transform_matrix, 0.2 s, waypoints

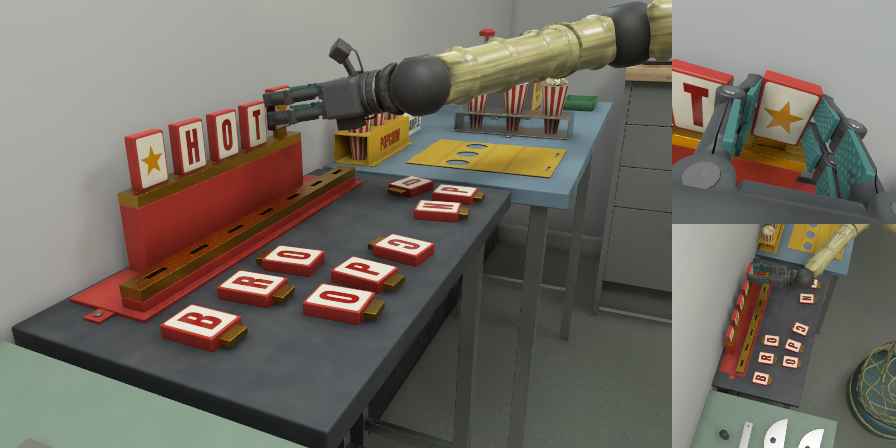R 921 73 159, 97 19 -18, 19 -98 0, 49. Camera 254 782 320, 59 -73 -35, -78 -62 -2
matrix: 0.175 0.192 0.966 0.921 0.030 -0.981 0.190 0.073 0.984 -0.005 -0.178 0.159; gripper: 0.049

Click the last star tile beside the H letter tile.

matrix: 0.176 0.196 0.965 0.921 0.030 -0.981 0.194 0.073 0.984 -0.005 -0.178 0.151; gripper: 0.039
